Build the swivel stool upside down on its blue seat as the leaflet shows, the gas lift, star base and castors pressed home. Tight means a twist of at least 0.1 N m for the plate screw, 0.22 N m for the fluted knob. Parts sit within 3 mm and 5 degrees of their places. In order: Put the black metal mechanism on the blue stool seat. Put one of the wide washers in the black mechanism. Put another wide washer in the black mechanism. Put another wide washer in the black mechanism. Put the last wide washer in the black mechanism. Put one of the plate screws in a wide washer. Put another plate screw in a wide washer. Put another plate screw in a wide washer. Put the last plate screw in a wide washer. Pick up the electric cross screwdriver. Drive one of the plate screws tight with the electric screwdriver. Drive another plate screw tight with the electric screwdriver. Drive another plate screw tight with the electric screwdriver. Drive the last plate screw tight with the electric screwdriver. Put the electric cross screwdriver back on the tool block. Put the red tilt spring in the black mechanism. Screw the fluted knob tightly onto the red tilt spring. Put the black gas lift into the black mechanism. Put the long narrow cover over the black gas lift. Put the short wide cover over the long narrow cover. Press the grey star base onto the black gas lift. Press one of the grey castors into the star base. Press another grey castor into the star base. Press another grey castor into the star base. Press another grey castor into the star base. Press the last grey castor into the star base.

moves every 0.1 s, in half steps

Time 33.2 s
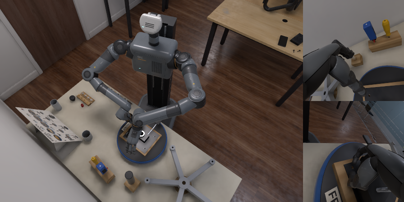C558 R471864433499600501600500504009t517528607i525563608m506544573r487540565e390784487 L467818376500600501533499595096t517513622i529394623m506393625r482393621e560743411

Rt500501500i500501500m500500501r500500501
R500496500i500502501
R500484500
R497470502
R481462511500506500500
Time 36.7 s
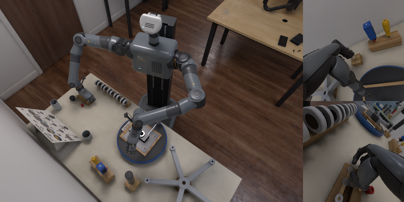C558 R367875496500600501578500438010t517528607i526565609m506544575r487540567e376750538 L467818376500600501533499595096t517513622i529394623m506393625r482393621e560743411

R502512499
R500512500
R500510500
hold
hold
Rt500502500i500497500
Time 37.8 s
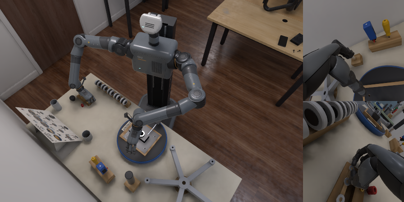C558 R367877495500600501578500438003t517532608i525559609m506544575r487540567e375753538 L467818376500600501533499595096t517513622i529394623m506393625r482393621e560743411

Rt501501499i500497498m500500497r500500497
Ri500498498
Rt500504499i499496499m500500497r500500497
Ri500496499m500500497r500500497
Rm500500497r500500497
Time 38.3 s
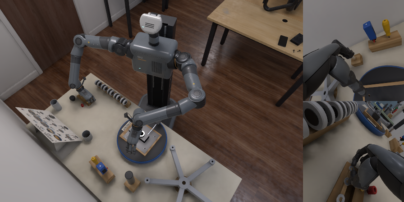C558 R367877495500600501578501438003t517531608i525558609m506544570r487540562e375753538 L467818376500600501533499595096t517513622i529394623m506393625r482393621e560743411

Rm500500497r500500497
hold
Rm500500497r500501498
R500492500
R500482500
R500472500500498500500m500501498r500501499
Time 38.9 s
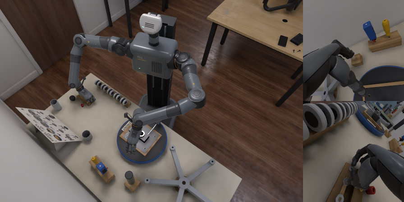C558 R367875496500600501578501438003t517531608i525558609m506544566r487541559e376751538 L467818376500600501533499595096t517513622i529394623m506393625r482393621e560743411

R506466498500496500500
R529462483500492500500
R557462467500488500500
R577468454502484499500 L502500499
R587476450502484499500
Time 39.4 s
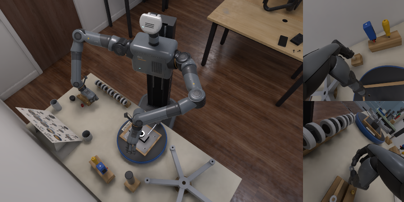C558 R378866489500600501584501445004t517531608i525558609m506545565r487542558e376743539 L467818376500600501533499595096t517513622i529394623m506393625r482393621e560743411

R590482447500484500500
R593484448499484498500
R593484448499484498500
R590484447500484500500
R590486447498484501500
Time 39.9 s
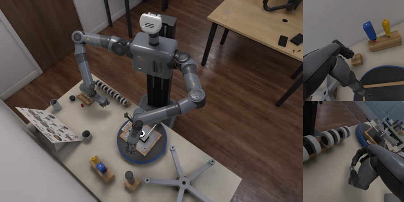C558 R403861474500600502591500459004t517531608i525558609m506545565r487542558e375745536 L467818376500600501533499595096t517513622i529394623m506393625r482393621e560743411

R591486449497484499500
R591486449499484498500
R592484446500484500500
R592484446500484500500e497546449
R591486449500484500500e500546442
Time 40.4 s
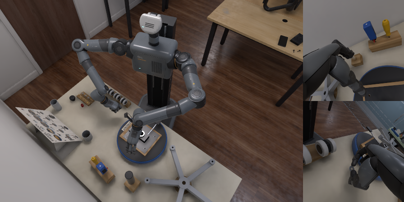C558 R428858459500600501596500474004t517531608i525558609m506545565r487542558e374756526 L467818376500600501533499595096t517513622i529394623m506393625r482393621e560743411

R591486449500484500500
R591486449500484500500
R590484447500484500500
R590486447500484500500
R590488447499484498500 L500500500
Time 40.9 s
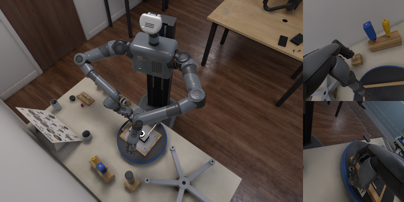C558 R453854444500600502599501489004t517531608i525558609m506545565r487542558e377771506 L467818376500600501533499595096t517513622i529394623m506393625r482393621e560743411

R591490449497484499500
R586498452498484501500
R573510459500486500500e547528426
R543522474499490498500
R512530492499494498500
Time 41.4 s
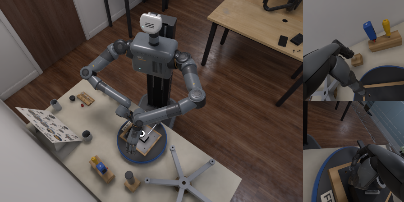C558 R473856432499600502600501503004t517531608i525558609m506545565r487542558e389781487 L467818376500600501533499595096t517513622i529394623m506393625r482393621e560743411

R499530503
R499522503
R500512500
hold
hold
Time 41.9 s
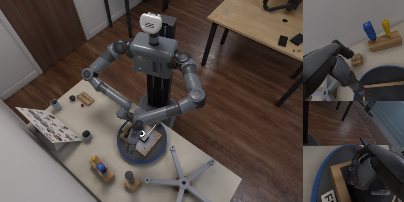C558 R473861432500600501600500504004t517531608i525558609m506545565r487542558e390783487 L467818376500600501533499595096t517513622i529394623m506393625r482393621e560743411

hold
R500506500
R502512499
R502512499
R502510499
